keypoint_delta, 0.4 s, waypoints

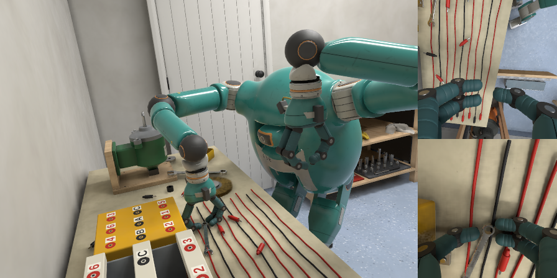R -68 483 743, 1 100 0, 87 -1 49, 20, tips 0 -19 129, 12 18 131, -12 18 131. L 176 263 591, 0 100 0, 92 0 39, 14, tips 0 16 130, 12 -15 131, -12 -15 131. Base. Camera 1282, -3 29 96, 99 12 0

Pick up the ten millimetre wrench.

R499503501510500506489500494t500505500i500492500m500492500 L500500500495500498504500501t500499500i500500500m500500500 B500500500
